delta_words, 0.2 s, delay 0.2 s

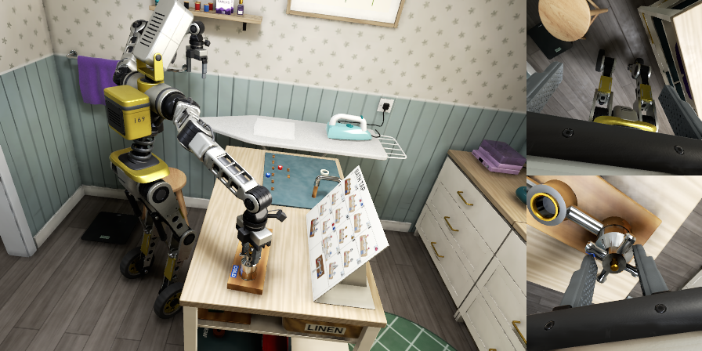R 44 739 720, 0 100 0, 61 0 -79, 42. L -282 494 1688, 0 100 0, 73 0 -68, 110. Base. Camera 852, 6 53 84, 99 -11 0

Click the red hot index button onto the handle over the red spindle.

R up 11 tipaway 0 close 2 B500500500
